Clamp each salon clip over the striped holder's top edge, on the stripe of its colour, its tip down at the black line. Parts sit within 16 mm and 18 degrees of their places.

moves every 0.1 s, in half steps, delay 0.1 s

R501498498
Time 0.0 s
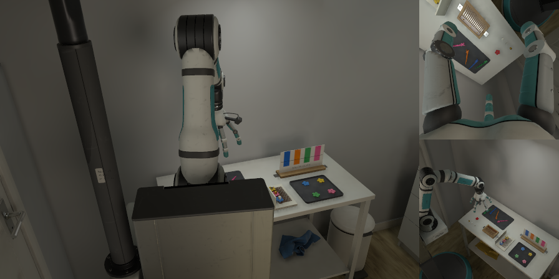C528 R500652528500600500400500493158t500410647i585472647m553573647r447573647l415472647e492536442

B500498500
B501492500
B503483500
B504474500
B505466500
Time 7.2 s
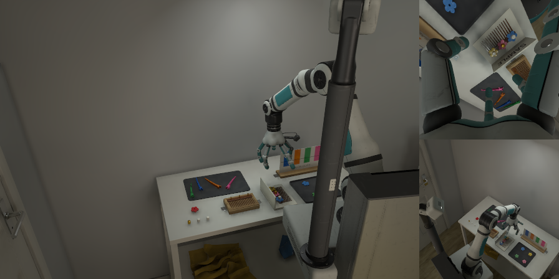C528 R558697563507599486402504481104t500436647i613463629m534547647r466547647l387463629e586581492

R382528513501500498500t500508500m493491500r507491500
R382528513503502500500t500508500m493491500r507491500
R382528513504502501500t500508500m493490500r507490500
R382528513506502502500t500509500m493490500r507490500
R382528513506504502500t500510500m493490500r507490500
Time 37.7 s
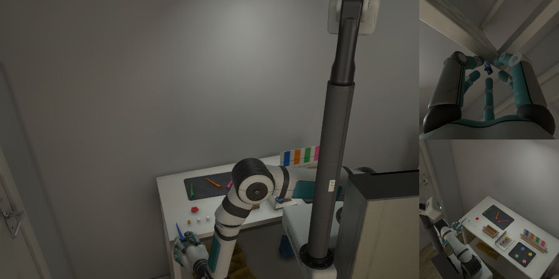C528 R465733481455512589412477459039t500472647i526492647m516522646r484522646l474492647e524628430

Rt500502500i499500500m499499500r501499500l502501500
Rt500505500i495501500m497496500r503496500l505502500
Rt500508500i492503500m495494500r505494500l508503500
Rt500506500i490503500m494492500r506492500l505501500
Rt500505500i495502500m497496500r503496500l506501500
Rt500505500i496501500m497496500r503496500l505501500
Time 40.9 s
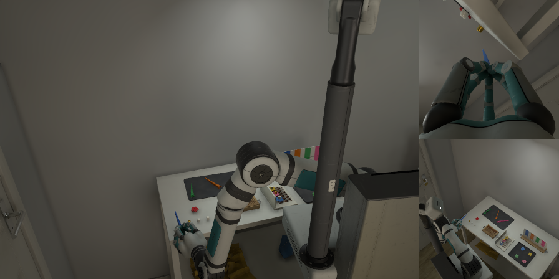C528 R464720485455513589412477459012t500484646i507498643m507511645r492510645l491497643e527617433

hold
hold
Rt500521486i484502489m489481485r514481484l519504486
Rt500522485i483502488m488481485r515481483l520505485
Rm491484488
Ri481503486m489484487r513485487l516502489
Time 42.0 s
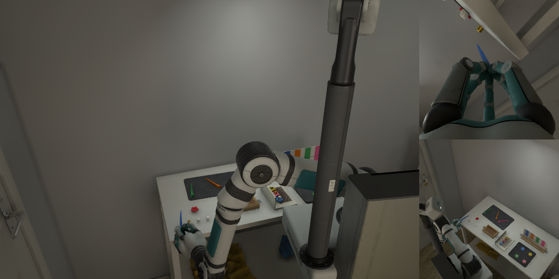C528 R464721484455512589412477459008t500485646i509497643m506509644r494508643l495498641e527618432

R509540486
R509544486l508504494
R505538491
R503526497
R502514501
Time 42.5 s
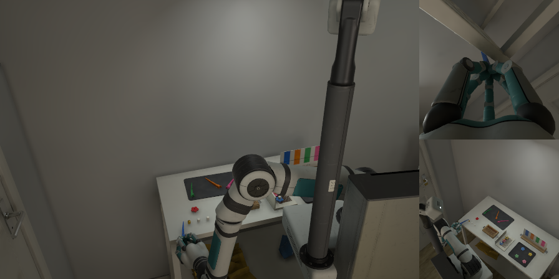C528 R465732481456512589412477459008t500485646i508498643m506509644r494508643l496498640e524627430

Ri488504492
hold
Rt500514492i487504492m491487490r510487490l509504494
Rt500511494i490503494m493490493r507490493l507503496
Rt500504498i496501498m498496498r503496498l502501499
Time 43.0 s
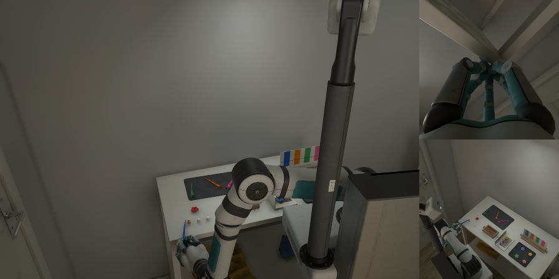C528 R465733481455512589412477459008t500485646i507498642m505509643r494509644l496498640e524628430

Rt500499500i501500500m501500500r500500499l500500499
Rr500500499l499500500
Rt500499499i501500499m500500499r500500499
Rm500500499r500500499l499500499
Rt500497500i502500500m501502500r499502500l497499500
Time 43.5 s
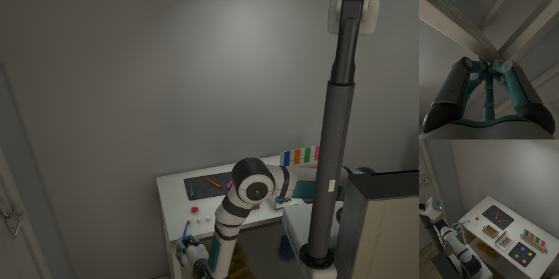C528 R465733481455513589412477459012t500483646i510496643m507510644r492511644l495497641e524628430

Rt500493500i508498501m504506500r496506500l490497502
Rt500490501i513496503m508510502r493510502l484495505
Ri513496503l484496505
Ri510497503m506507502r495506502l488497504
Rr498503501
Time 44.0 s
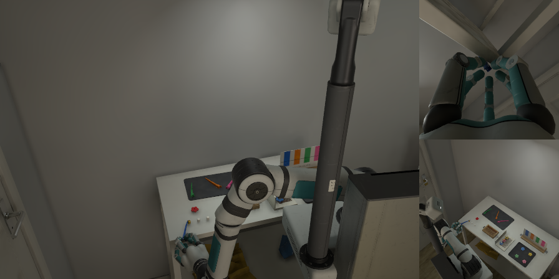C528 R465733481455512589412477459034t500473647i522493645m514520646r486520646l479493645e524628430

Rl496499501
Rr499501500
hold
hold
R504484480
R505466463
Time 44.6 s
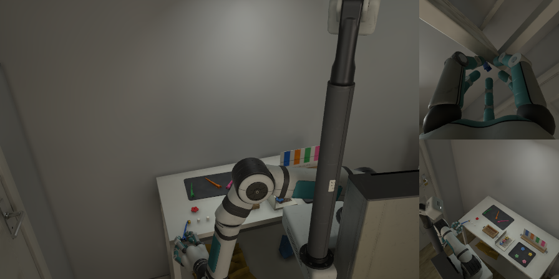C528 R465733481456513589412477459039t500473647i525492647m516522646r484522646l474492646e524626429

R504430470
R503400487
R501404496
R501432498
R502464501
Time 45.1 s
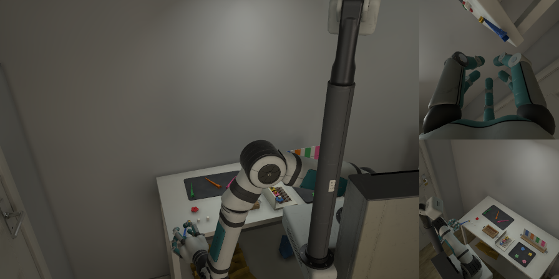C528 R466712475455513588412477459039t500473647i525492647m516522646r484522646l474492646e532608427

R502488501
hold
hold
R500514503500508500500
R497528503498518499500
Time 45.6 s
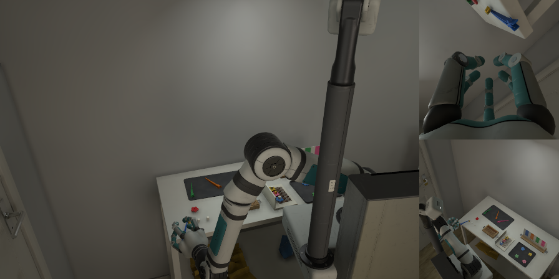C528 R466710475456513589411477460039t500473647i525492647m516522646r484522646l474492646e532609426

R493540505494526498500
R495548506491532498500
R495552509489534501500
R495550509489532501500
R499550517489524501500
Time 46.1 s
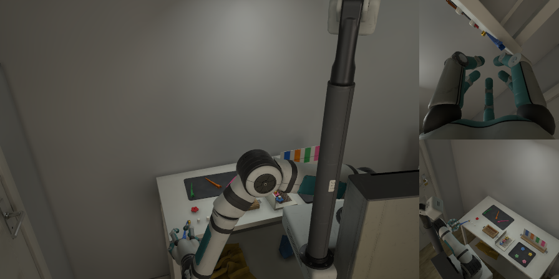C528 R465723477482519596404476487039t500473647i525492647m516522646r484522646l474492646e526624426

R501548527492516501500
R501534530494508500500
R502518525
R503504515
R503500505
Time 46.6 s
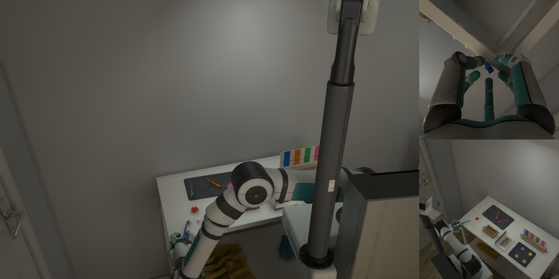C528 R465733483493524597403476499039t500473647i525492647m516522646r484522646l474492646e523630430

hold
hold
Rt500504500i497501500m498498500r502498500l503501500
Rt500507500i493502500m496495500r504495500l506502500
Rt500510500i493502500m494492500r506493500l509503500
Rt500505500m497496500r503496500l505501500
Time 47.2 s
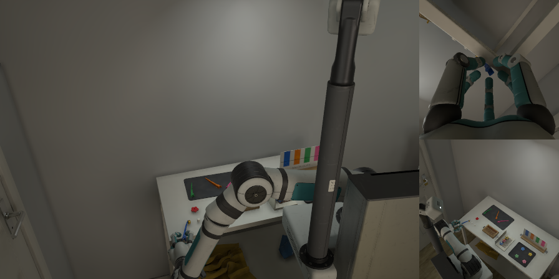C528 R465733483492525597403476498031t500478647i522493647m514520647r486519646l477493647e523630430

Rt500505500i495502500m497496500r503496500l505502500
Rt500502499i497501499m499498499r501498499l502501499
Rt500506498i493502497m496494497r504494497l507502497
Rt500501500i498500500m499498500r501498500l502501500
Rt500502499i497501499m499498499r501499499l502501499
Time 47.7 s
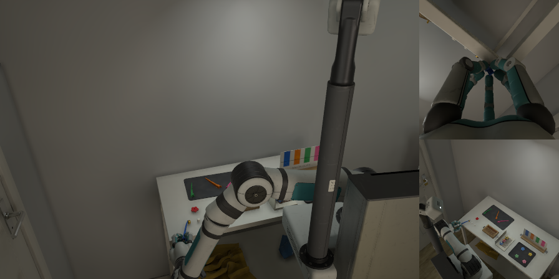C528 R465733483492525597403476498016t500485646i514495645m510514646r491513645l485495645e523630430

Rt500505498i495502497m496495497r503496498l505501498
Rt500507496i491503495m494492495r505493495l508502495
Ri493502496
Rt500505497i497500499m496495497r503496498l502501499
Rt500505498i501498501m498497498r501498499l499500501
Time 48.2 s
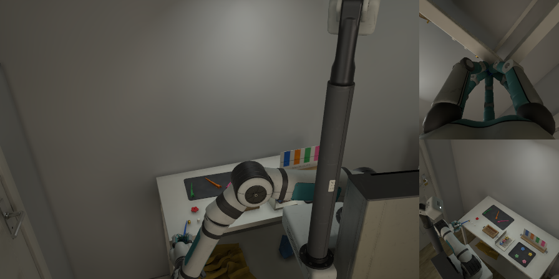C528 R465733483492525597403476498013t500485646i510497643m508512645r492511644l490497643e523630430

Ri500499501m498496498r502498499l500500501
hold
Rt500505497i500499500m498497498
Rt500504498i501498501m498498499r500499500l499499501
Rt500503498i502498501m499499499l498499501
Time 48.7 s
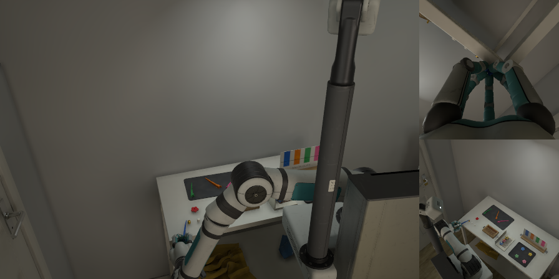C528 R465733483492525597403476498014t500485646i511497644m509512645r492512645l489497644e523630430

hold
Ri500498500r500499500
R501492498501496498500m499498499l500500499
R501478498503486497500i499501499
R498474499503470497500i498502499m498497499r501498499l501500500
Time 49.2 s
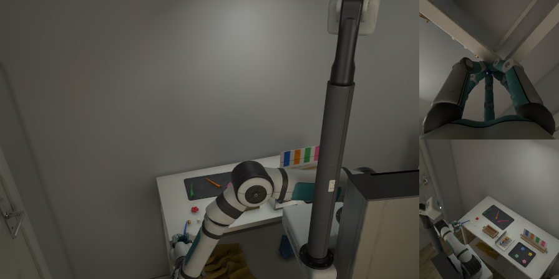C528 R465732483490524597403477496015t500485646i512495645m509513645r491512646l487496644e524628430

R498486496501454496500t500504498m498496498r502497498l502500499
R500504494500458494500i497501499l502501499
R500518497498476496500i498500499
R500518500i499499499
R502508501l501500500
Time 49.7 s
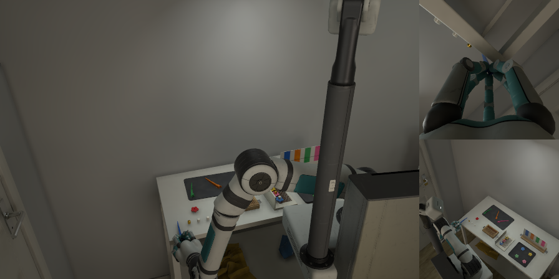C528 R463732482463525589408481467014t500485646i511497645m509513645r491512645l488496644e525622431

hold
hold
Rt500502499m499498499r501499499
Rt500501500i499500500m499500500r500500501l500500499
Rt500499500i501500500m500501500r500501500l499500500
Rm501501500r499501500
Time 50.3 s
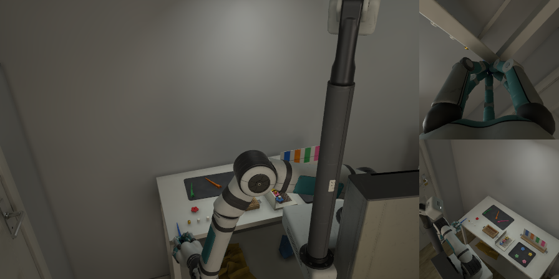C528 R463732482463525590408481467015t500484646i512496645m509513646r491512646l488496644e525622431

Rt500499500i502499500l498499501
Rt500499500m501501500r499501500l498499500
Rt500495500i505498500m503504500r497504500l495498500
Rt500491500i510497501m505507500r494508500l490497501
Rt500491500i511496502m505507501r494508501l489496502
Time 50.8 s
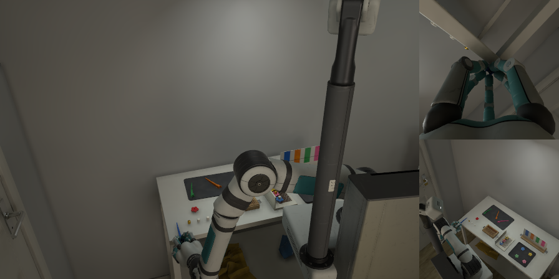C528 R463732482463525590408481467022t500481646i515495644m511516646r489515645l485495644e525622431

Ri509497502
Rt500497500l495498501
hold
Rm501501500
hold
hold
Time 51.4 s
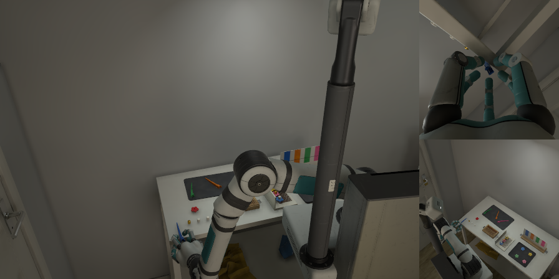C528 R463732482463525590408481467038t500473646i526492646m516522646r484522646l474491646e525622431

hold
R505486481
R511468465
R510430469
R506402487
R501408496
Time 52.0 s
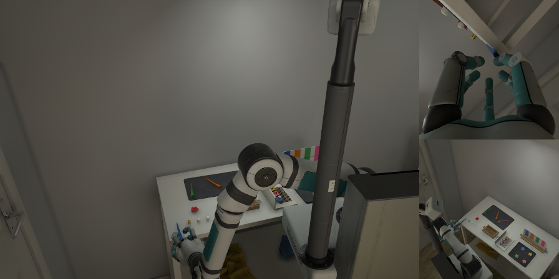C528 R465718476463525589408480467039t500473646i526492646m516522646r484522646l474491646e531610428

R501434498
R503464500500500500500
hold
hold
hold
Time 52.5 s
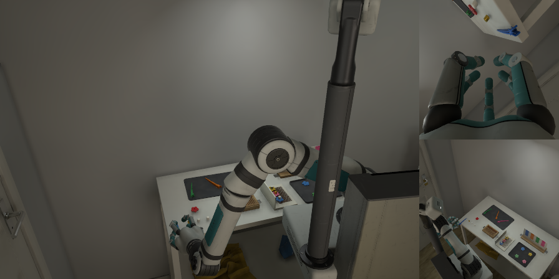C528 R465710476463525589408481467039t500473646i526492646m516522646r484522646l474491646e535603428

R503522500506500502500
R504546498509500505500
R504568498512500507500
R504576501514500509500
R501572511510500506500
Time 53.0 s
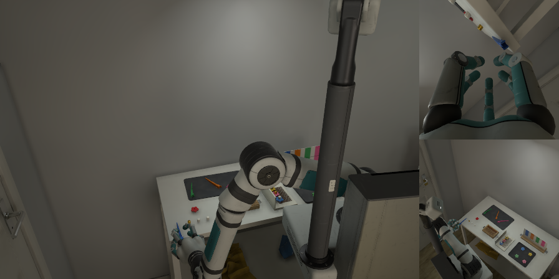C528 R465723476462515591409479465039t500473646i526492646m516522646r484522646l474491646e527619426

R499560523506500505500
R497538526503498503500
R496520523
R498506514
R500500506
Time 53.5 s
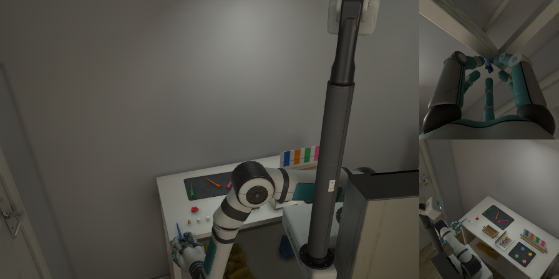C528 R464733481461511591409478464039t500473646i526492646m516522646r484522646l474491646e523630429

hold
hold
R500500503499500502500
R500500503496500502500
hold
hold
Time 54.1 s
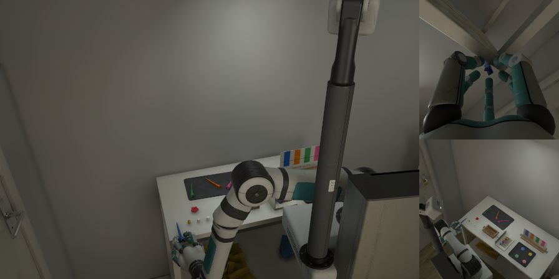C528 R464733481461513591409477465039t500473646i526492646m516522646r484522646l474491646e524629429

hold
Rt500501500i499500500m499499500r501500500
Rt500504500i495501500m497496500r503497500l504501500
Rt500508500i492502500m495493500r505494500l507502500
Rt500510500i491503500m494492500r506492500l510503500
Rt500502499i496502498m497496498r502497498l503501498
Rt500499500i499500500m499499500r500499500l499500500
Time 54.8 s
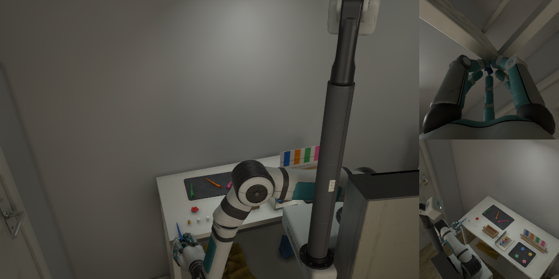C528 R464733481461513591409477465021t500482646i518494646m511515646r489515646l482494646e524629429

Rt500502500i498501500m499498500r501499500l501501500
R502498501t500503501r501498501l502501501
Rt500504500
Rt500501500r500499500l501500500
Rt500504498i494502497m496495497r503495497l505502497
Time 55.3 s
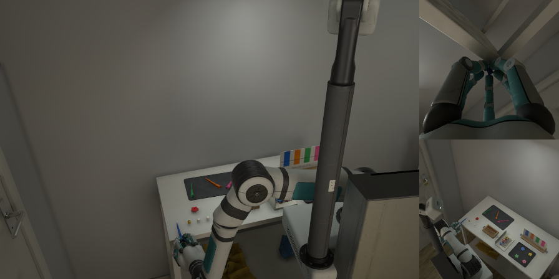C528 R464733482461513591409477465018t500483646i516495646m510514647r490514646l483494646e524629429

Rt500507496i490503495m493491494r506492495l509503495
Rt500505497i492502496m495493496r505494496l507502497
Rr504496498
Rt500506497i499500500l501500500
hold
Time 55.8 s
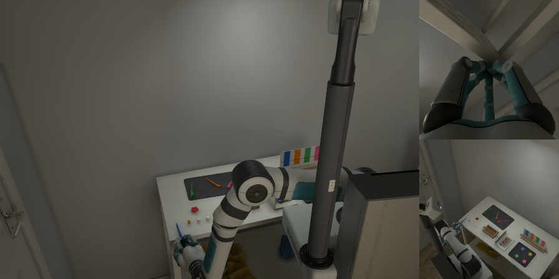C528 R464733482461513591409477465014t500484646i509497643m508511645r491511645l489497643e524629429

Rr503496497l501500499
Rl502500499
Rt500507497i498500499r503495497
hold
Rm496494497l502500499
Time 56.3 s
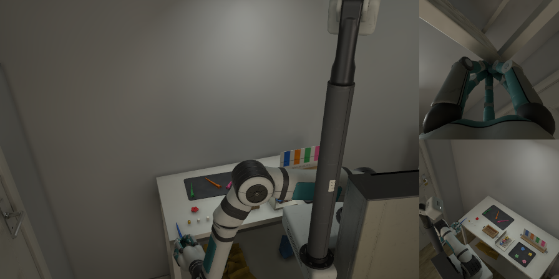C528 R464733482461513591409477465013t500484646i509497643m508511645r491511645l489497643e524629429

R502494501t500509496i496500498m495492496r504493496l504501498
R500472503t500512493i492502495m492489492r507490493l509502495
R500450506t500513492i491502494m492488491r507489492l509502494
R498442514l509502494
R496448520l510503494
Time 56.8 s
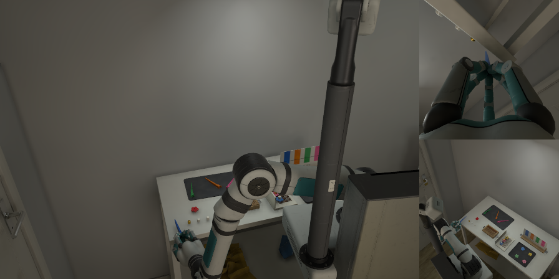C528 R463724483461513591409477464012t500484646i508498642m507510645r492510644l490497643e526621431

R497468516t500513492r508489492l510503493
Rt500514492i491501495m492488492l511503493
hold
hold
Rt500517489i487502491m490484488r510486489l515504489
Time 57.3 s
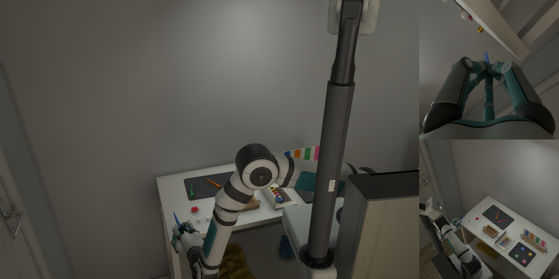C528 R463720485461513591409477465012t500484646i508498643m507510645r492510644l490497643e527618432

Rt500518489m489483487r510485488l516504489
Ri486502490
hold
Rr510485489
hold
Rt500519487i484502489m489482486r511483487l518505486
Rt500521487i483503488m488481485r512482486l520505485
Rt500521486i483503487m488481484
hold
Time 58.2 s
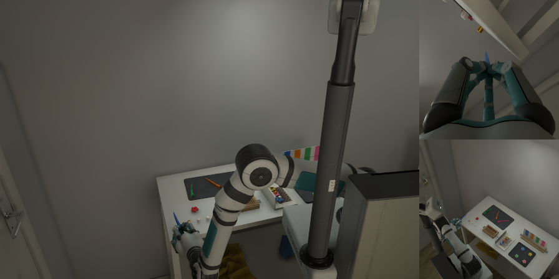C528 R463720485461513591409477465011t500484646i508498643m507510645r492510644l490496642e527618432

hold
Rt499523484i483502487m487479482r514480483l522507482
Ri482502487r515480482l523507481
Rt499524483
hold
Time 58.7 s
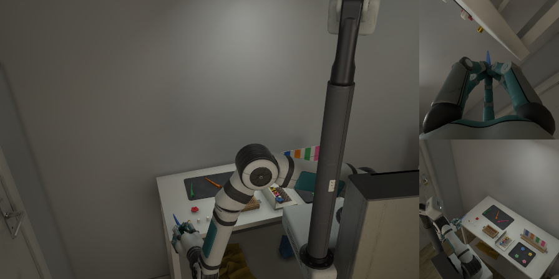C528 R463720485461513591409477465010t500484646i506498641m507509644r491509644l490496642e527618432

hold
Rt499525482i481501486m483480481r517478479l526509477
Rt499526481i480501485m483480480r517477478l527509476
Rt499526481
Rt499526481r518477478
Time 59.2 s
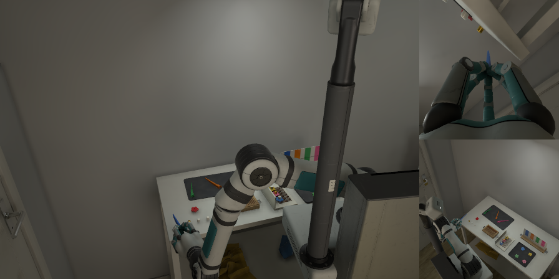C528 R463720485461513591409477465010t500485645i505499641m508507643r491509644l490496642e527618432

hold
hold
Ri505498504m483481481l500500501
hold
Ri506498505
Rl501501500
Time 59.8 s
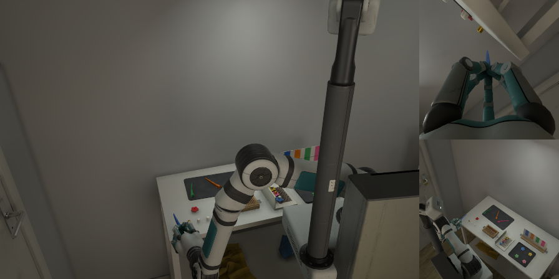C528 R463720485461513591409477465010t500485645i505499641m508507643r491509644l490495643e527618432

Ri508498505l502502500
Rl503503499
Ri504499502l501501499
Ri506498504
Ri505499504l501502498
